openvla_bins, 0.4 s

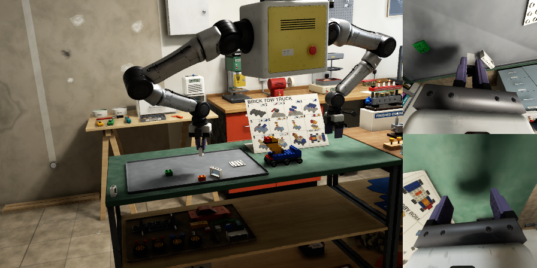R 662 -3 1849, 6 96 26, 22 24 -94, 76. L -1 56 1667, 5 97 26, 98 0 -21, 15. Camera 1436, -6 -96 -26

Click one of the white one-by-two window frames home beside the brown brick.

128 128 128 128 128 128 207 191 102 153 131 178 141 0
